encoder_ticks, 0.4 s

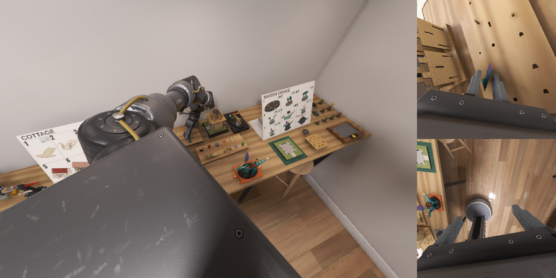R joints 131 33 -122 104 -75 30 156, 513 -280 449, 0 0 -100, 0 -100 0, 110. L joints 70 40 -144 39 -69 49 30, 351 578 53, -57 -15 -81, 68 47 -56, 24. Torso joints 922. Base. Head 50 53. Camera 98 58 760, 39 47 -80, 77 -64 0
3534,2423,664,3232,1197,2394,3820,110,2847,2500,415,2497,1266,2606,2393,24,922,0,0,2048,2622,2647

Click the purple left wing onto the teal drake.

3534,2423,664,3232,1197,2394,3820,110,2847,2498,413,2495,1266,2608,2393,0,922,0,0,2048,2621,2647
